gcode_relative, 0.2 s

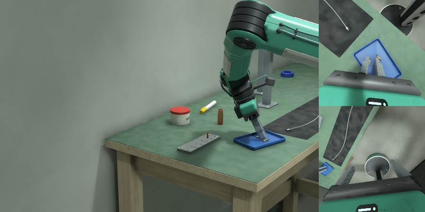R 578 24 311, 0 0 -100, 0 -100 0, 110. L 473 488 20, -11 -41 -90, -97 26 0, 18. Camera -1054 969 599, 95 -10 -29, -11 -99 -1

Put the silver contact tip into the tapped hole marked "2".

T2 G91 G1 X-2.1 Y0.7 Z0.2
